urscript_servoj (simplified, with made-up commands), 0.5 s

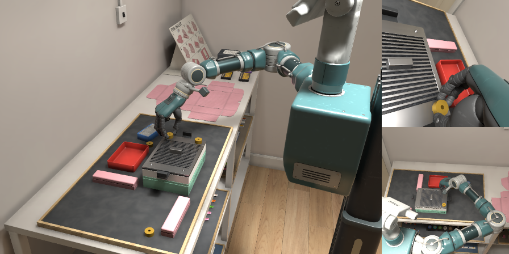R joints 89 58 -95 106 94 -49 -10, 534 -135 113, -1 -1 -100, 58 82 -1, 18, tips 15 28 124, 24 61 125, 6 61 125, -10 42 56, -22 42 51. Torso joints 644. Base. Camera 20 855 743, 35 -81 -48, -91 -41 2
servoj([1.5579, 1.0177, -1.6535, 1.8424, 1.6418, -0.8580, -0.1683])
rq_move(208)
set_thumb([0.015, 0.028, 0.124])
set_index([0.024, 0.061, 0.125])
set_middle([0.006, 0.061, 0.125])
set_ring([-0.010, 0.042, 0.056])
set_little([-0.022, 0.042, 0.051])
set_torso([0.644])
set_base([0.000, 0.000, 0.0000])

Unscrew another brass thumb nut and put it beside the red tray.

servoj([1.5792, 0.8138, -1.6809, 1.4551, 2.2119, -1.2917, -1.3375])
rq_move(247)
set_thumb([0.017, 0.045, 0.119])
set_index([0.022, 0.053, 0.122])
set_middle([0.006, 0.054, 0.122])
set_ring([-0.010, 0.042, 0.057])
set_little([-0.021, 0.041, 0.052])
set_torso([0.642])
set_base([0.000, 0.000, 0.0001])
